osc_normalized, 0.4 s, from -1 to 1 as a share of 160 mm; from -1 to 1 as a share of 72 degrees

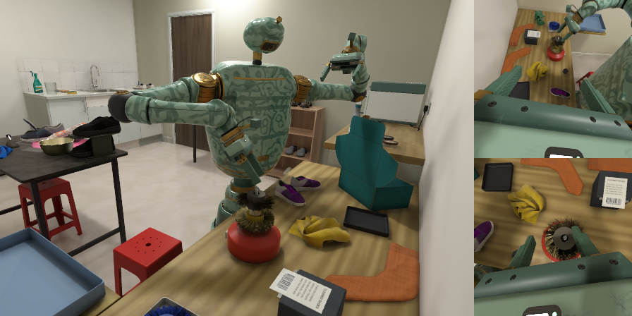R 436 -232 229, 45 40 -80, 72 -69 6, 68. L 313 201 505, 30 -74 -60, -94 -32 -8, 110. Base. Camera 1029 -669 527, -81 49 -32, 51 86 3

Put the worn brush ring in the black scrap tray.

[0.099, -0.084, 0.062, 0.052, 0.004, -0.128, -0.24, 0.000, 0.000, 0.000, 0.000, 0.000, 0.000, -1.00, 0.000, 0.000, 0.000]
